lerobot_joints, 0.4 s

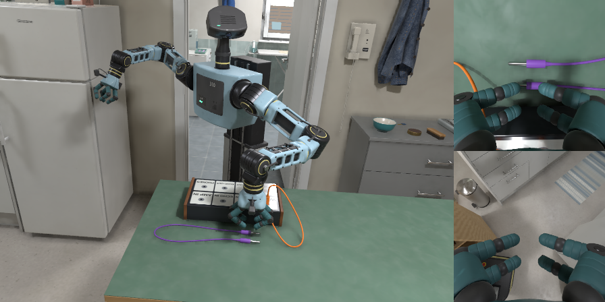R joints 40 107 -33 127 93 -58 113, 450 -372 1069, 54 8 -84, 14 -99 0, 24, tips 19 -20 109, 19 20 109, -19 20 109, -19 -20 109. L joints -37 64 40 105 70 -95 134, 330 530 889, 0 0 -100, 72 -69 0, 22, tips 19 19 109, 19 -19 109, -19 -19 109, -19 19 109. Torso joints 699. Base. Camera 943 1149 1534, -58 -71 -41, -79 62 5
{"right_j1.pos": 40.4, "right_j2.pos": 107.0, "right_j3.pos": -33.1, "right_j4.pos": 127.4, "right_j5.pos": 93.3, "right_j6.pos": -57.8, "right_j7.pos": 112.8, "right_grip.pos": 21, "right_thumb_x.pos": 18.5, "right_thumb_y.pos": -19.8, "right_thumb_z.pos": 109.2, "right_index_x.pos": 18.6, "right_index_y.pos": 19.9, "right_index_z.pos": 109.0, "right_middle_x.pos": -18.6, "right_middle_y.pos": 20.1, "right_middle_z.pos": 109.4, "right_ring_x.pos": -18.6, "right_ring_y.pos": -19.8, "right_ring_z.pos": 109.2, "left_j1.pos": -37.0, "left_j2.pos": 64.4, "left_j3.pos": 39.8, "left_j4.pos": 104.8, "left_j5.pos": 70.3, "left_j6.pos": -94.9, "left_j7.pos": 134.0, "left_grip.pos": 20, "left_thumb_x.pos": 18.6, "left_thumb_y.pos": 19.1, "left_thumb_z.pos": 109.3, "left_index_x.pos": 18.6, "left_index_y.pos": -19.2, "left_index_z.pos": 109.3, "left_middle_x.pos": -18.6, "left_middle_y.pos": -19.2, "left_middle_z.pos": 109.3, "left_ring_x.pos": -18.6, "left_ring_y.pos": 19.2, "left_ring_z.pos": 109.3, "t1.pos": 699.2, "forward.pos": 0.0, "left.pos": 0.0, "turn_left.pos": 0.0}

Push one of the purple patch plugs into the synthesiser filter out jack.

{"right_j1.pos": 40.4, "right_j2.pos": 106.9, "right_j3.pos": -33.0, "right_j4.pos": 127.3, "right_j5.pos": 93.2, "right_j6.pos": -57.9, "right_j7.pos": 112.8, "right_grip.pos": 21, "right_thumb_x.pos": 18.5, "right_thumb_y.pos": -20.3, "right_thumb_z.pos": 109.6, "right_index_x.pos": 18.6, "right_index_y.pos": 20.2, "right_index_z.pos": 109.1, "right_middle_x.pos": -18.6, "right_middle_y.pos": 20.0, "right_middle_z.pos": 109.5, "right_ring_x.pos": -18.6, "right_ring_y.pos": -20.2, "right_ring_z.pos": 109.6, "left_j1.pos": -36.2, "left_j2.pos": 65.3, "left_j3.pos": 36.4, "left_j4.pos": 104.2, "left_j5.pos": 70.1, "left_j6.pos": -92.4, "left_j7.pos": 135.1, "left_grip.pos": 20, "left_thumb_x.pos": 18.6, "left_thumb_y.pos": 19.2, "left_thumb_z.pos": 109.4, "left_index_x.pos": 18.6, "left_index_y.pos": -19.8, "left_index_z.pos": 109.3, "left_middle_x.pos": -18.6, "left_middle_y.pos": -19.8, "left_middle_z.pos": 109.3, "left_ring_x.pos": -18.6, "left_ring_y.pos": 19.8, "left_ring_z.pos": 109.3, "t1.pos": 699.2, "forward.pos": 0.0, "left.pos": 0.0, "turn_left.pos": 0.0}
